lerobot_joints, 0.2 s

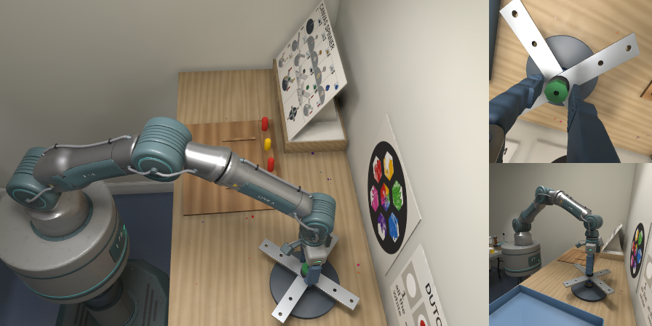R joints 11 54 66 0 60 -19, 719 -135 115, 0 0 -100, -14 99 0, 46. Torso joints 263. Base. Camera 547 -657 1260, 0 60 -80, 100 0 0
{"j1.pos": 11.1, "j2.pos": 53.8, "j3.pos": 65.7, "j4.pos": 0.2, "j5.pos": 60.1, "j6.pos": -19.1, "grip.pos": 51, "t1.pos": 262.7, "forward.pos": 0.0, "left.pos": 0.0, "turn_left.pos": 0.0}

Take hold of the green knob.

{"j1.pos": 11.6, "j2.pos": 52.5, "j3.pos": 68.2, "j4.pos": 0.3, "j5.pos": 59.1, "j6.pos": -47.2, "grip.pos": 51, "t1.pos": 262.7, "forward.pos": 0.0, "left.pos": 0.0, "turn_left.pos": 0.0}
